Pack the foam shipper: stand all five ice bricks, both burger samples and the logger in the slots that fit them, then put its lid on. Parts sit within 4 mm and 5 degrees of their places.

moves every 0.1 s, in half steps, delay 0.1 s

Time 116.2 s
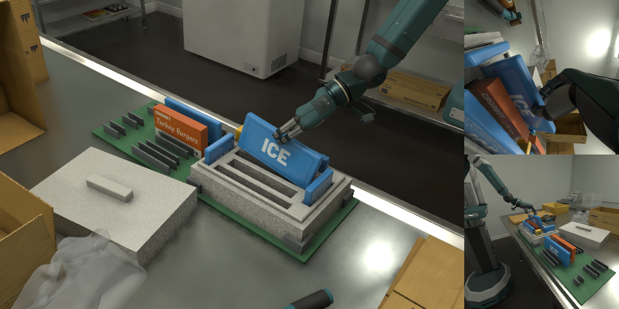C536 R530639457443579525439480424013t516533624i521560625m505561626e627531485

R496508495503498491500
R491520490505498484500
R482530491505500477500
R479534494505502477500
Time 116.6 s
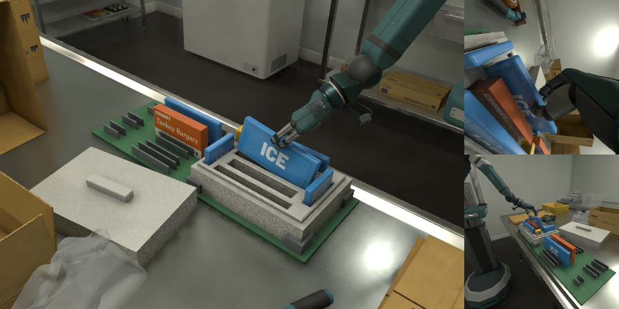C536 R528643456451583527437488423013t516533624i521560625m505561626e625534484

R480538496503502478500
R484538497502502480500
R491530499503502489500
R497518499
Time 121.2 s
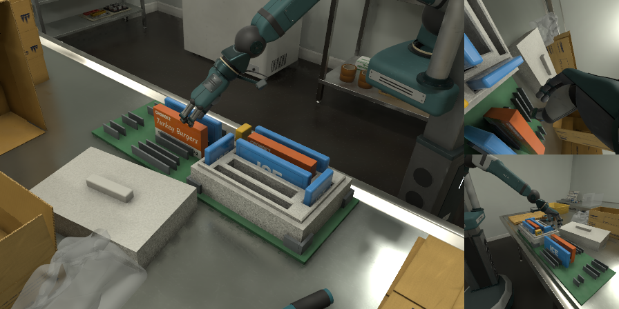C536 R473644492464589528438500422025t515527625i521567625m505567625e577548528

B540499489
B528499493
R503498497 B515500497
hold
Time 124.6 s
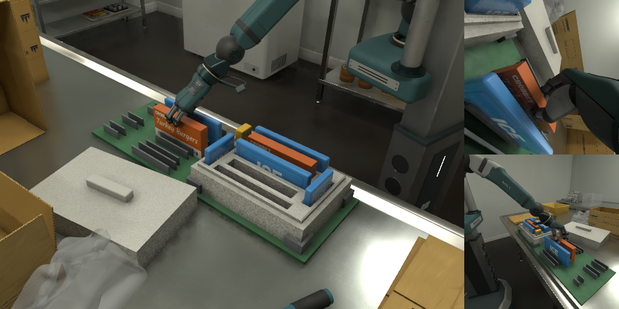C536 R465658506465589529436500423023t515529624i521567625m504567625e565556538

R500452500i500485495
R500418500t502521493
R503396501
R501382502
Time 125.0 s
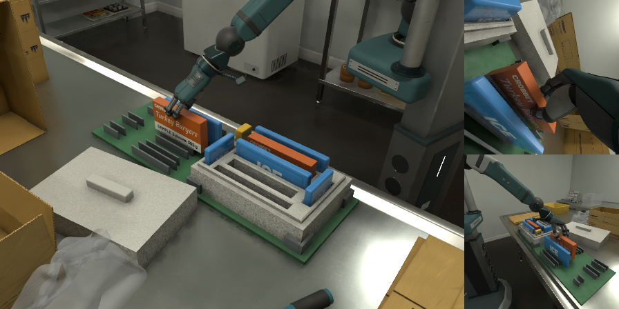C536 R464647506465589529436500423023t515529624i521566625m504567625e569548539

R501386510
R508408544499506509500
R516440581495510516500
R525466605495514523500
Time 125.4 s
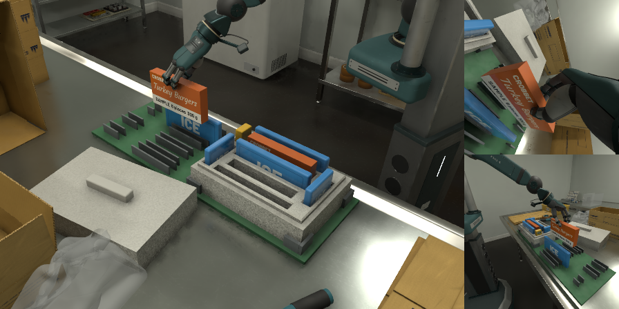C536 R465627511462588529434496425023t515529624i522566625m504567625e577537545

R527480611495514523500
R528488600497514522500
R525490584497512518500
R517494553499508511500
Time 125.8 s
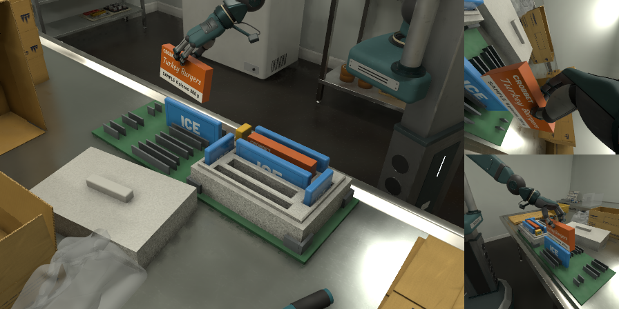C536 R471622532451582530429482432023t515529624i522566625m504567625e584529553

hold
R500500506
hold
hold
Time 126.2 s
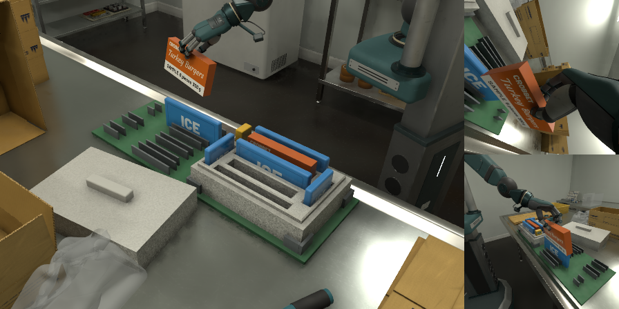C536 R472622536450581531428480434023t515529624i522566625m504567625e585528554

hold
B498500501
B490500504
B478500507
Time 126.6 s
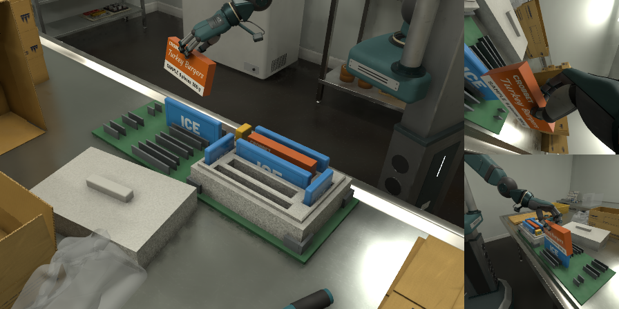C536 R472622536450581531428480434023t515529624i522566625m504567625e586528552

B466500512
B456499516
B447499519
B440499520
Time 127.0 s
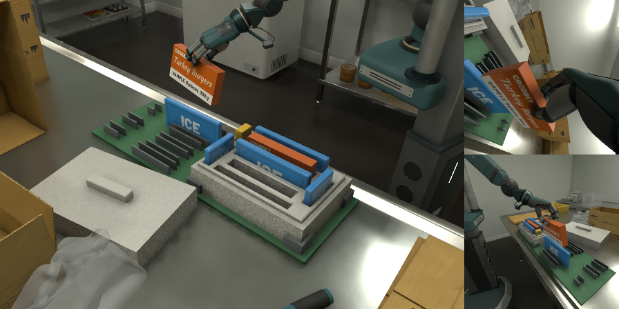C536 R481622517449581529430480431023t515529624i522566625m504567625e595528536

R503496497 B435499521
B431498524
B430498524
Ri499486496m500492497 B430498523
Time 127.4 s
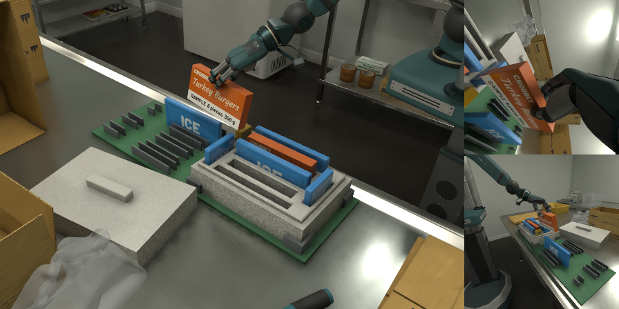C536 R502622480447581525435481426023t515529624i522566625m504567625e612528510

B433499521
B438499520
B445499519
R499498504 B454499516
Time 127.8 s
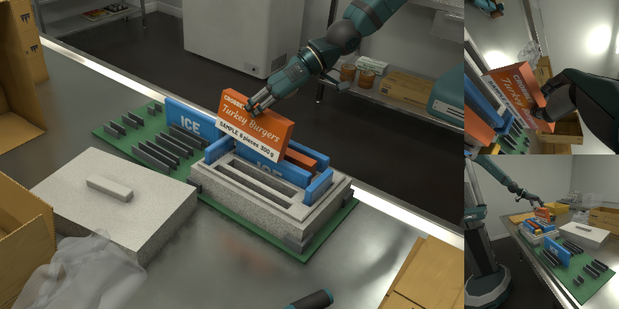C536 R519622453445581523439480423023t515529624i521566625m504567625e630528487

R499498504 B464499512
B475500508
B487500503
hold
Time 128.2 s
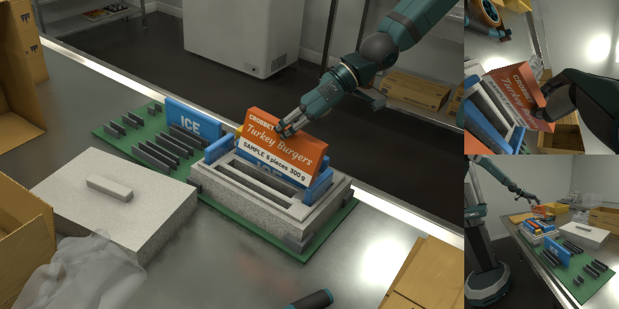C536 R530622438445581521442481421023t515529624i521566625m504567625e638528477

hold
hold
hold
hold
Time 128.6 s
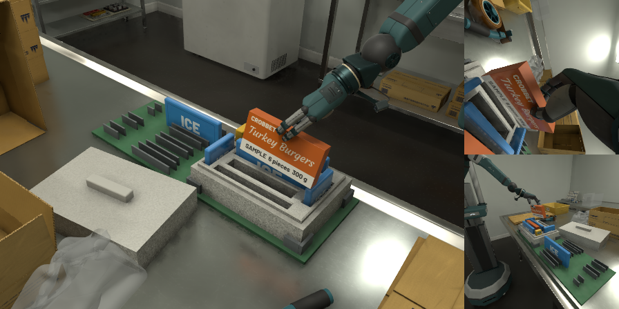C536 R530622439445581521442480421023t515529624i521566625m504567625e638528478

hold
R497498505
R483500526503502503500
R468508550504506507500
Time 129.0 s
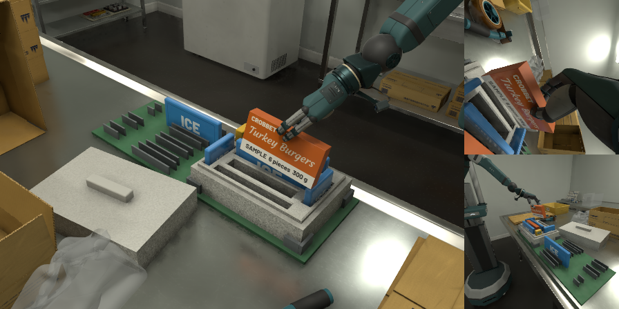C536 R530622439445580521442481421023t515529624i521566625m504567625e637528478

R466528557504506507500
R473546547504504507500t501520493
R486554528503502503500
R495546510
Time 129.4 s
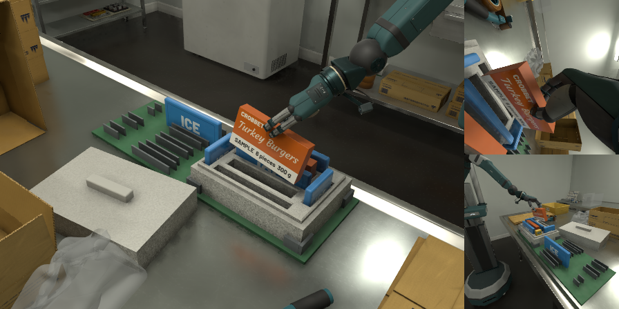C536 R523629449442577526440481423023t515529624i521566625m504567625e631533479

R501532504
R503518501
R503512501
R501508502
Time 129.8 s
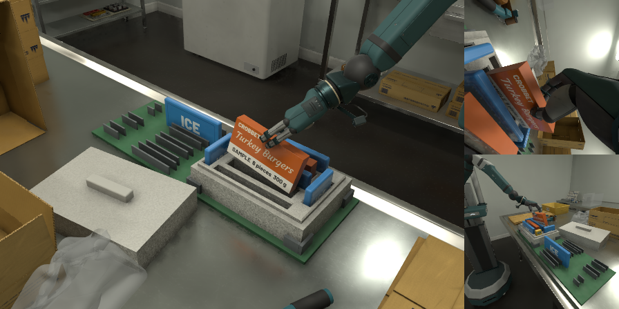C536 R523636450442577526439481423023t515529624i521566625m504567625e628536479

R503504503
R508502504
R509504501
R508510498
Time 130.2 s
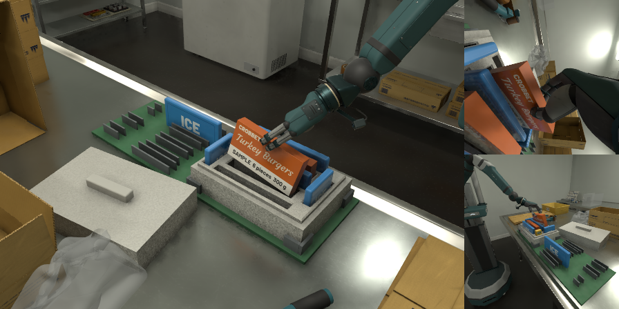C536 R524637450442577526439481423023t515529624i521566625m504567625e628536479

hold
hold
R502498499
hold
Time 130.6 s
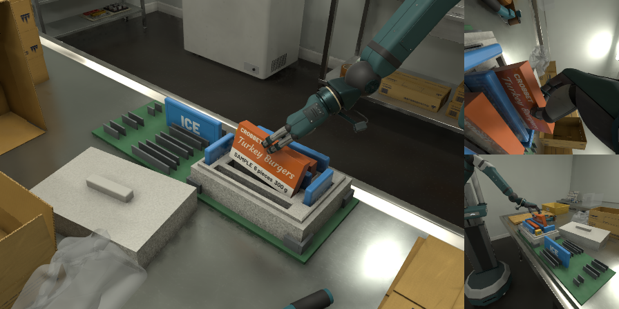C536 R524639450442577526439481423023t516529624i521566625m504567625e628537478

R500500500502500499500
R494508496504498492500
R489518491505498484500
R482530491505500477500
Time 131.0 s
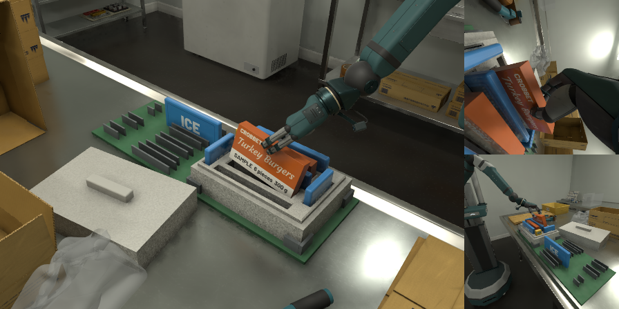C536 R523640449445579527439484422023t516529624i521566625m504567625e626538478

R480534496503504476500t499520493i499485495m501492496
R481540500503504478500
R483538499502504480500
R490530501
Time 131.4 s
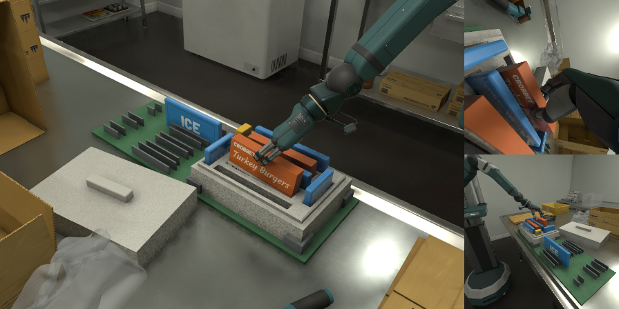C536 R520648448459586530436497423023t515529624i521566625m505566624e621545476

R496518501501502496500
R501506502
hold
R501500502
